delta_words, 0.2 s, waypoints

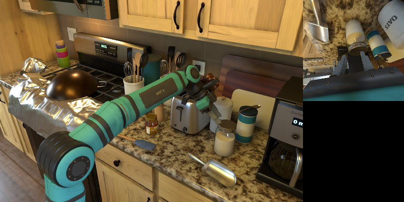R 266 566 866, 60 78 -16, 26 0 97, 42. Camera 752, -1 48 88, 100 2 0

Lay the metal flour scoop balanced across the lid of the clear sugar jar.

R left 47 down 28 near 29 tipnear 1 cw 13
